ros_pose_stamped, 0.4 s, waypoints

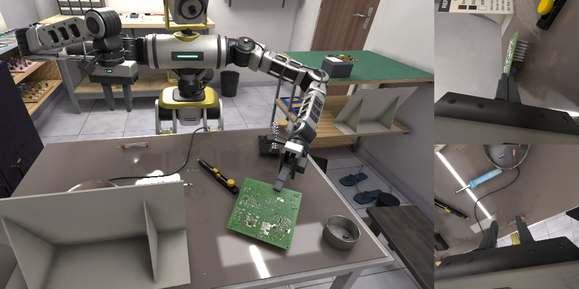R 401 -190 936, 0 0 -100, -17 -99 0, 37. L 596 226 782, 75 -57 -33, -27 20 -94, 1. Base. Camera 1042 -2 1242, -82 11 -57, 11 99 3
right_pose: {position: {x: 0.4007, y: -0.1899, z: 0.9365}, orientation: {x: 0.996, y: -0.086, z: 0.000, w: 0.002}}
right_gripper: {position: 0.0374}
left_pose: {position: {x: 0.5956, y: 0.2257, z: 0.7818}, orientation: {x: -0.364, y: 0.730, z: -0.519, w: 0.256}}
left_gripper: {position: 0.0012}
base: {forward: 0.0000, left: 0.0000, turn_left: 0.000}

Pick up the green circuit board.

right_pose: {position: {x: 0.4008, y: -0.1898, z: 0.9363}, orientation: {x: 0.996, y: -0.086, z: 0.000, w: 0.002}}
left_pose: {position: {x: 0.5963, y: 0.2252, z: 0.7858}, orientation: {x: -0.365, y: 0.732, z: -0.516, w: 0.255}}
left_gripper: {position: 0.0000}
